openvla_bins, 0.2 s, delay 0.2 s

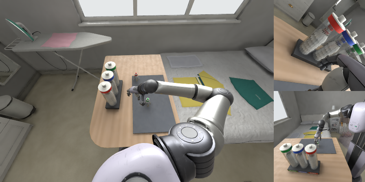R -20 40 631, 0 54 84, -87 -42 26, 62, tips 13 2 105, 20 77 105, 5 76 106, -8 34 55. Base. Head -21 57. Camera 734, 0 -54 -84

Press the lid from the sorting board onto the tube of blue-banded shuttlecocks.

done
